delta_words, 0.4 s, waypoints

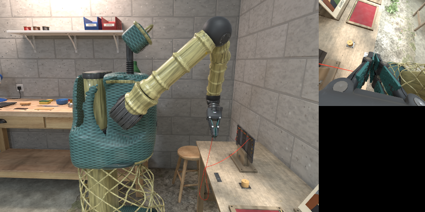R 310 392 1061, -6 82 -58, -100 -1 9, 3. Base. Camera 1326, 0 22 98, 100 0 0

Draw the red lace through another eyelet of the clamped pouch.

R right 86 down 2 near 6 tipnear 1 ccw 48 tipright 1 close 3 B500500500
